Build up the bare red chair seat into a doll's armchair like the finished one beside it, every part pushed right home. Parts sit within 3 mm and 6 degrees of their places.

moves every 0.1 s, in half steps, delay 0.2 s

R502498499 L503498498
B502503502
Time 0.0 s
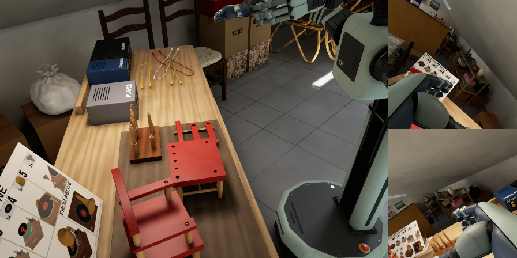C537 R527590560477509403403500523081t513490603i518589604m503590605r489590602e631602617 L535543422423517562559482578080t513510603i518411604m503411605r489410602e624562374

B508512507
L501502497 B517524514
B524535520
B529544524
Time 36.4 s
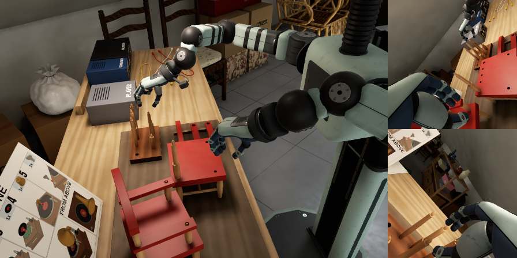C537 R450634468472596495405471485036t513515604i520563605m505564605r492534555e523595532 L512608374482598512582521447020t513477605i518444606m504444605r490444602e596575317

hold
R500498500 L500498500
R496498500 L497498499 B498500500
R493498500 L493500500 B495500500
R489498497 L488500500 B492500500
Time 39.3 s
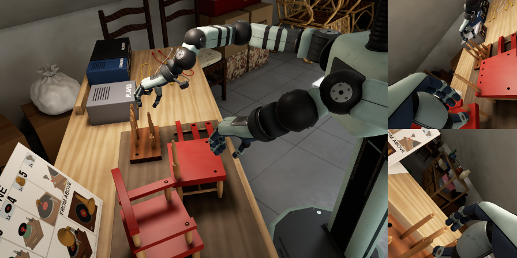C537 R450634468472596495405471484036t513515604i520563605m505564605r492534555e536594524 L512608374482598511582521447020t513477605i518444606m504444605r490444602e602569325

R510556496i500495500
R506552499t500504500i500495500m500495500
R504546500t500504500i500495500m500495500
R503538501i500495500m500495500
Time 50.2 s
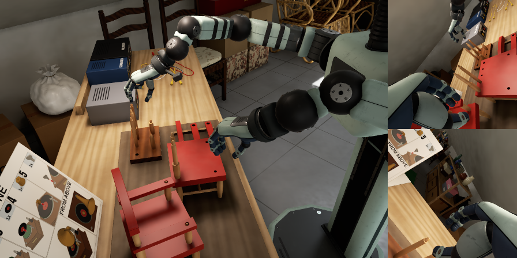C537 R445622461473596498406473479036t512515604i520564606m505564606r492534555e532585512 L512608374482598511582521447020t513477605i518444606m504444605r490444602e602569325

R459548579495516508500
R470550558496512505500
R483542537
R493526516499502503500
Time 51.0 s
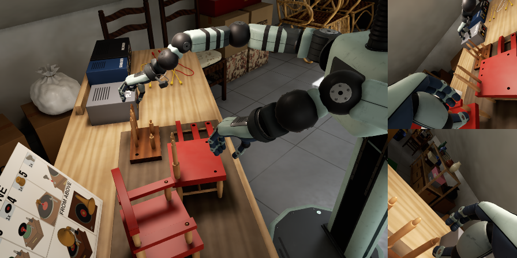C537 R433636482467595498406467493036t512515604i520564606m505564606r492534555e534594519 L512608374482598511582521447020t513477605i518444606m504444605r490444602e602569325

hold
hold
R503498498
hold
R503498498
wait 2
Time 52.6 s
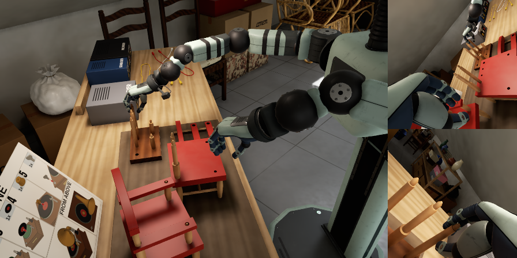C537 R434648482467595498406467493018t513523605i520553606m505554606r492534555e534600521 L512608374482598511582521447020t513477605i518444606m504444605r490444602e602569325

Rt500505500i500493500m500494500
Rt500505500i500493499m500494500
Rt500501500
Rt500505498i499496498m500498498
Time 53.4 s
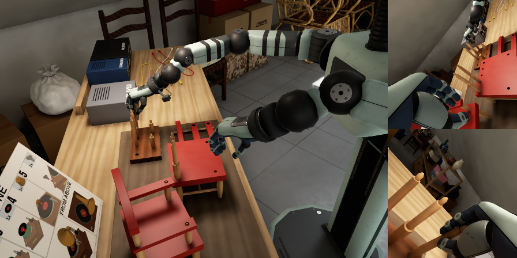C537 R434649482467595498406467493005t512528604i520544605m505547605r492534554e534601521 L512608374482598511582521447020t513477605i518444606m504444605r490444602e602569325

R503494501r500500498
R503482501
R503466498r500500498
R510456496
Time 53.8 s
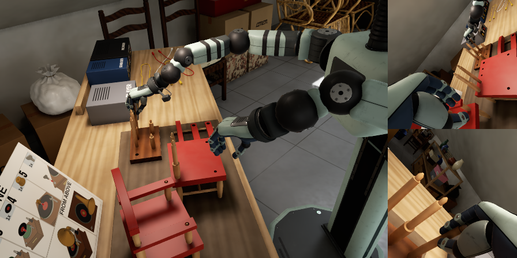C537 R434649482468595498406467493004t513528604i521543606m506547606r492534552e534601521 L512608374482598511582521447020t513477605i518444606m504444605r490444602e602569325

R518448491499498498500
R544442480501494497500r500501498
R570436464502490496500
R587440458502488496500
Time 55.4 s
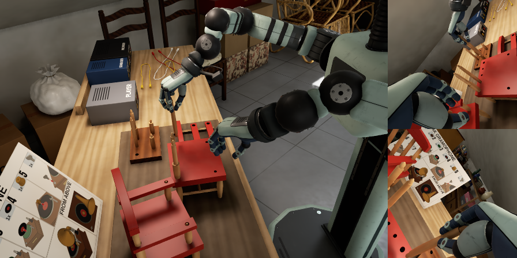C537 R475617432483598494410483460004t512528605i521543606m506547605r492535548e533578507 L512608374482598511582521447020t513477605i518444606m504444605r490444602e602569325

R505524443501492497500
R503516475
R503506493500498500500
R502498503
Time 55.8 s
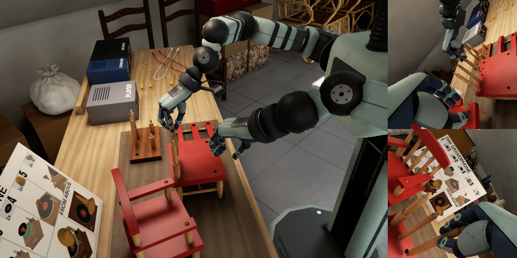C537 R476621415487599494413486453004t513528605i521543606m506547605r491536548e532578491 L512608373482598511582521447020t513477605i518444606m504444605r490444602e602569325

hold
hold
hold
R502500503
R501500506
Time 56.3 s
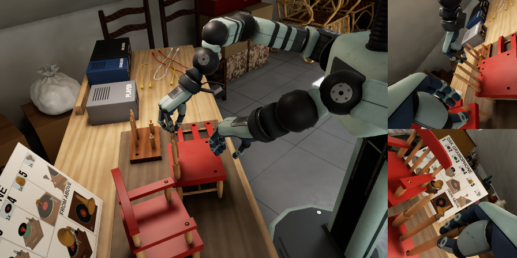C537 R476621415487599494413486452004t513528605i521543606m506547605r491536548e532578490 L512608374482598511582521447020t513477605i518444606m504444605r490444602e602569325

hold
hold
hold
R501500502499500503500
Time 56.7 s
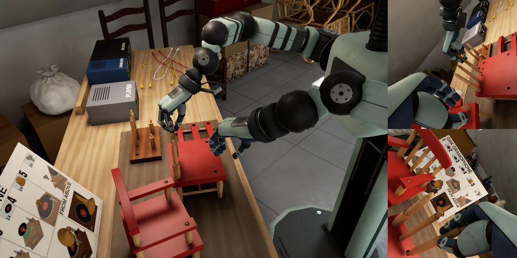C537 R476622415487599494413486452004t513528605i521543606m506547605r491536548e532578491 L512608374482598511582521447020t513477605i518444606m504444605r490444602e602569325

R500504500499500506500
R500508500498500508500
R500510500
R501510502499500503500
R503510501
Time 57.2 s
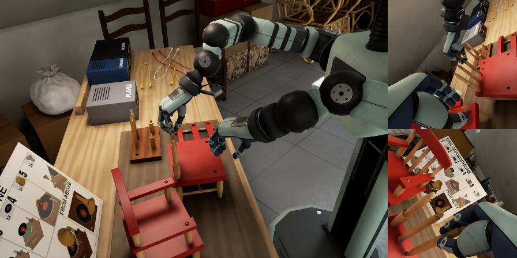C537 R476623415484598494414483452004t513528605i521543606m506547605r491536548e532579491 L512608374482598511582521447020t513477605i518444606m504444605r490444602e602569325

R504510502
R504510502
R502510503
R500510504
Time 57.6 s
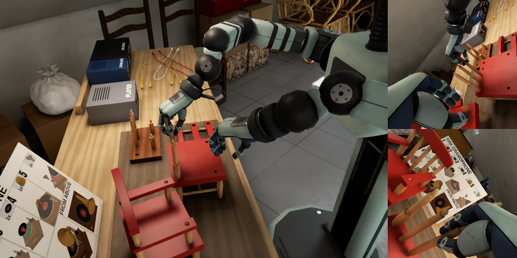C537 R476625414483598494414482452004t513528605i521543606m506547605r491536548e532580492 L512608374482598511582521447020t513477605i518444606m504444605r490444602e602569325

R500510504t501509497i499497499
R502510503
hold
hold
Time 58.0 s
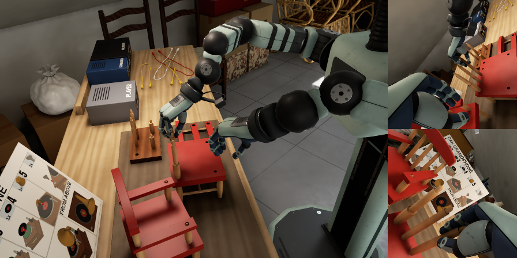C537 R475628415483598494414482452004t513528605i521543606m506547605r491536548e531582492 L512608374482598511582521447020t513477605i518444606m504444605r490444602e602569325

hold
Rt501504499i499498499m500498499
Rt500499500i500501500m500501500
hold
Ri500501500m500501500
Rt500499500i500501500m500501500
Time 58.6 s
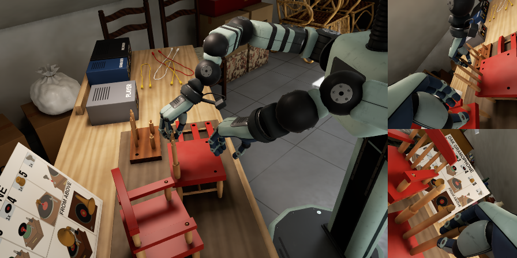C537 R476628415483598494414482452005t513528605i521544606m506547606r491536548e531582492 L512608374482598511582521447020t513477605i518444606m504444605r490444602e602569325

Rt500498500i500502500m500502500
Rt500495500i500508501m500506500r500500501
Rt500494500i500511500m500507500r500499504
Rt500497500i499508500m500505500
Rt499500500i499504499r500499504
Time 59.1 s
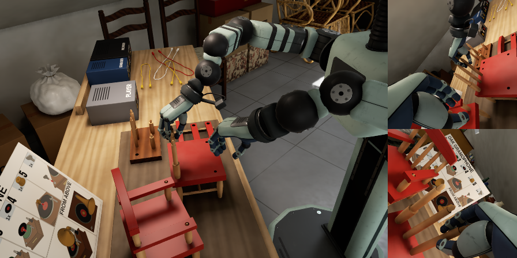C537 R476628415483598494414482452010t513526605i521546606m506549606r491536548e531582492 L512608374482598511582521447020t513477605i518444606m504444605r490444602e602569325

Rt500502500i499500499m499500500r501499504
hold
hold
R489484521499502503500t500499500i500502500m500502500
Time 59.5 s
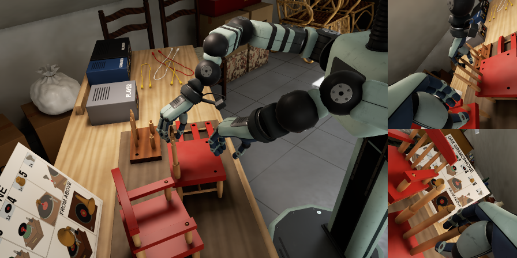C537 R476628415483598494414482452020t513522605i520555606m506555606r491534553e531582492 L512608374482598511582521447020t513477605i518444606m504444605r490444602e602569325

R473470540499504503500t500495500i500506500m500505500e501498521
R457464560498508504500t500492500i500509500m500508500
R445470571496510505500m500507500
R440476577496512505500
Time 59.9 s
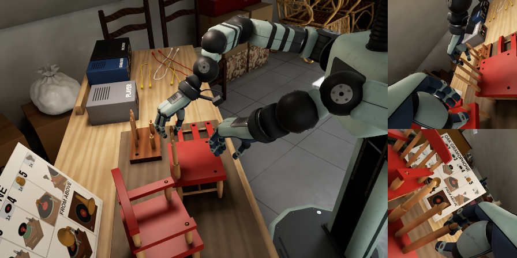C537 R473625418481598494414481453022t513522605i520556605m505557606r492534555e531581495 L512608374482598512582521447020t513477605i518444606m504444605r490444602e602569325

R438486578496512505500
R436498579495512508500
R437510577495512508500
R437526577497512507500e498530523
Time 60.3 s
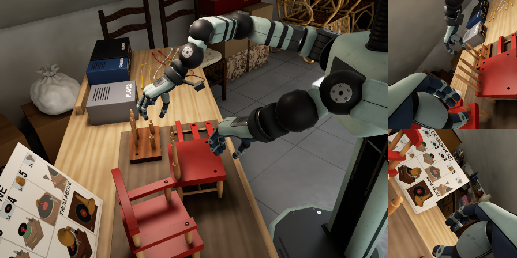C537 R460621433478597493411477461035t513516605i520563605m505563606r492534555e532580503 L512608374482598511582521447020t513477605i518444606m504444605r490444602e602569325

R439536573497512507500e497534518
R443544571497512507500e495538515
R448548565497510507500
R464548548498508504500
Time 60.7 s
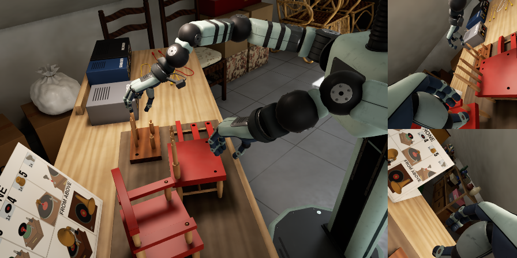C537 R446625449473596492409472470036t513516605i520564605m505564606r492534555e532585509 L512608374482598511582521447020t513477605i518444606m504444605r490444602e602569325

R479542527498506504500
R493524511
hold
R503498501500500500500
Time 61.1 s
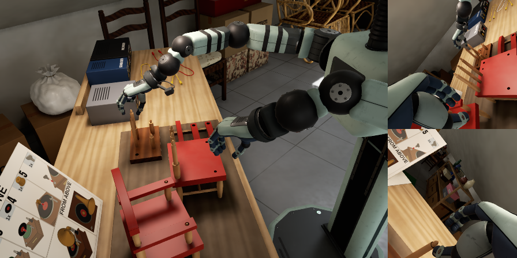C537 R437635459469595492408468476036t513515605i520564605m505564606r492534555e531592511 L512608374482598511582521447020t513477605i518444606m504444605r490444602e602569325

hold
hold
R505518504t500504500i500499500m500497500
R508536505t500507500i500495500m500494500
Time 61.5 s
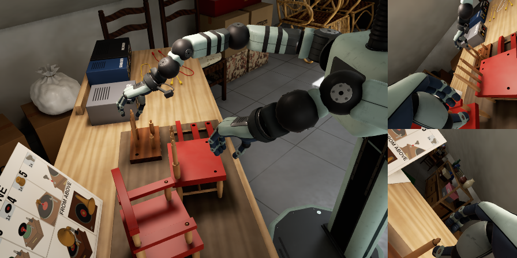C537 R436636459469595492408468476036t513515605i520564605m505564606r492534555e531592511 L512608374482598511582521447020t513477605i518444606m504444605r490444602e602569325

R508546505
R504542502t500506500i500495500m500494500
R504538502t500505500i500495500m500494500
R503532501t500504500i500495500m500494500
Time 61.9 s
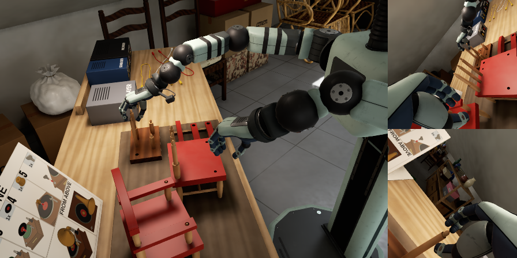C537 R437642460469595492408468476026t513521605i520560605m505559606r492534555e531595512 L512608374482598511582521447020t513477605i518444606m504444605r490444602e602569325

R503520501t500505500i500495500m500494500
Rt500505500i500495500m500494500
Rt500505500i500495500m500494500
Rt500505500i500495500m500494500
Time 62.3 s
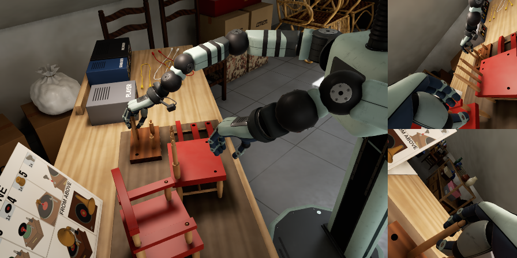C537 R437649460469595492408468476015t513526605i520554605m505552606r492534555e531599512 L512608374482598511582521447020t513477605i518444606m504444605r490444602e602569325

Ri500495500m500494499
Rt500504498i500499499m500498498
Rt500509497i499497499m500497498r500500498
Rm500498498
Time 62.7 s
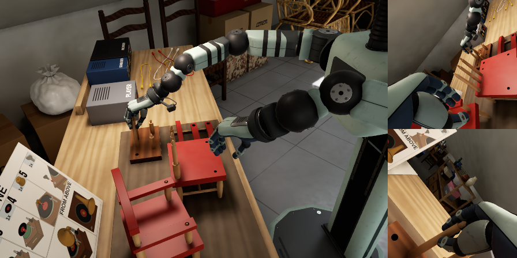C537 R437649460469595492408468476006t513529605i520550606m505546606r492534555e531599512 L512608374482598511582521447020t513477605i518444606m504444605r490444602e602569325

Ri499496499m500496499r500500497
Rm500496498
R504494502
R504482502i499495498r500500498
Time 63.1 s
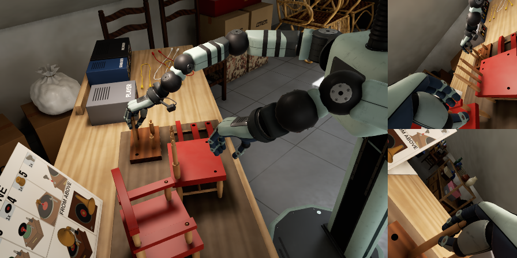C537 R437649460469595492408468476005t513531605i520550606m505546606r492534553e531599512 L512608374482598511582521447020t513477605i518444606m504444605r490444602e602569325

R503468501
R505458497
R511452491500498500500r500500498e497486495
R527442476501496497500
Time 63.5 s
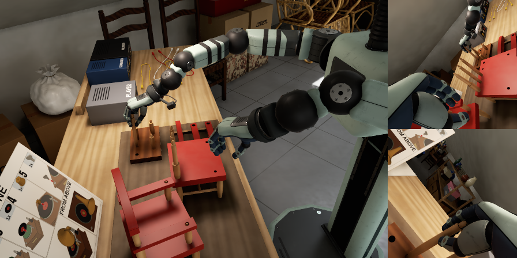C537 R437646460469595492408468476005t513531605i520550605m506546605r492534551e531597512 L512608374482598511582521447020t513477605i518444606m504444605r490444602e602569325

R546434460503494493500
R557428448503492493500t501508497i500497499m499497499r499501499
R565430441503490493500
R567436437503490493500
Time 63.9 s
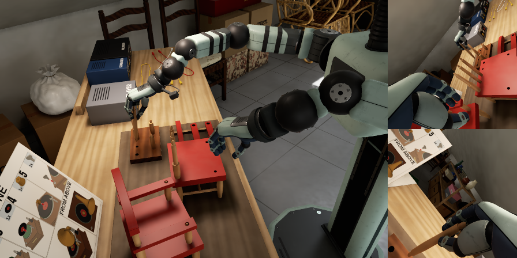C537 R442635455471595492408470473005t513530605i520549605m506546605r492534549e532591512 L512608374482598511582521447020t513477605i518444606m504444605r490444602e602569325

R567442437504490491500
R569448434504490491500i499494498r500501500
R573454432504490491500e502472457
R575478430504490491500
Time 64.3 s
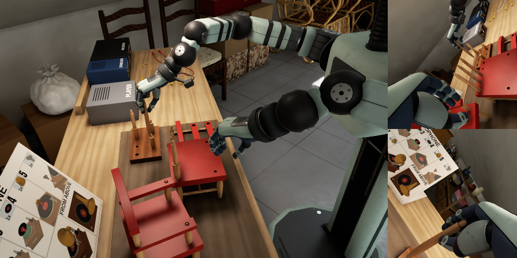C537 R456622442477597492409475466003t513532604i521551605m505545605r491535548e532582508 L512608374482598511582521447020t513477605i518444606m504444605r490444602e602569325

R571502435504490491500
R553522453503492493500
R533532473501494497500
R517526489
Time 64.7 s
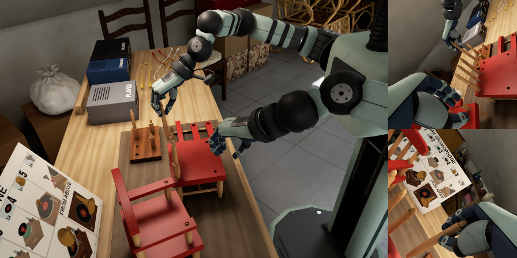C537 R471617427483598494410482459003t513532604i521550605m505544605r491536548e533577500 L512608374482598511582521447020t513477605i518444606m504444605r490444602e602569325

R504510500499500498500
R502500503m501500500
hold
hold
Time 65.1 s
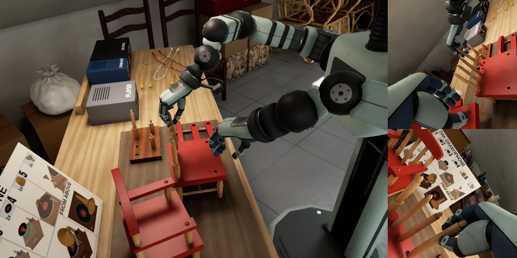C537 R475622423485599494411484457003t513532604i521550605m505544605r491536548e532579498 L512608374482598511582521447020t513477605i518444606m504444605r490444602e602569325

R500502504497500507500
R500508507491500512500
R501512509490500514500
R502510508492500510500
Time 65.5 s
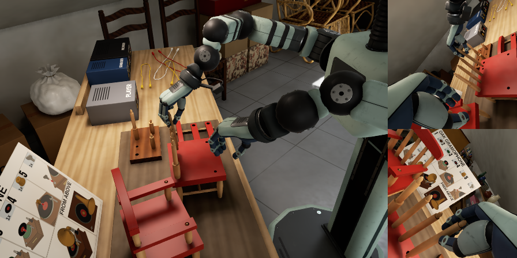C537 R475622423484598493411482457003t513532604i521550605m506545605r491536548e532579499 L512608374482598511582521447020t513477605i518444606m504444605r490444602e602569325

R502510503
R503510501
R503510501
R503510501
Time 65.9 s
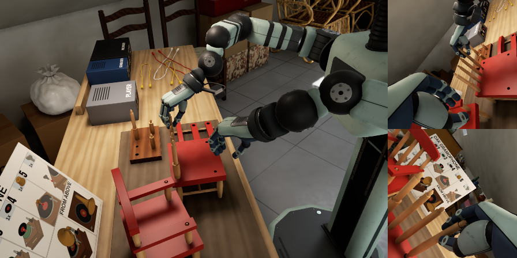C537 R475625424477597488413474458003t513532604i521550605m506545605r491536548e532583504 L512608374482598511582521447020t513477605i518444606m504444605r490444602e602569325

R502510503
R502510503
R502510503
R501508502
